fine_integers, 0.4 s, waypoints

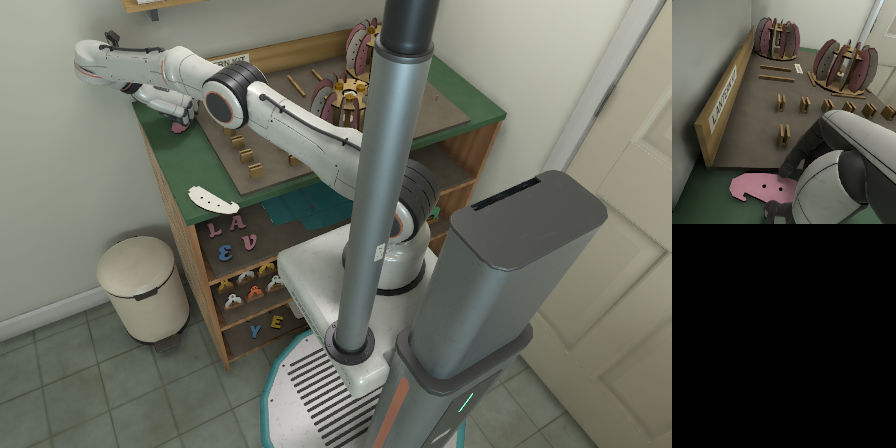R 790 193 886, 38 -15 -91, -38 -93 -1, 20, tips 21 37 177, 21 95 178, 9 62 105, -14 57 94, -30 56 85. Base. Camera -352 417 1699, 54 -38 -75, -51 -86 7
78970,19265,88559,29482,-5776,6366,1989,2109,3731,17653,2123,9540,17777,900,6160,10515,-1377,5707,9366,-3049,5563,8469,0,0,0

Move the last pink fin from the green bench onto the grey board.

78940,19274,88569,29454,-5895,6373,988,2120,4495,17654,2145,8804,17799,881,6201,10452,-1371,5715,9285,-3025,5568,8473,-11,-42,-1
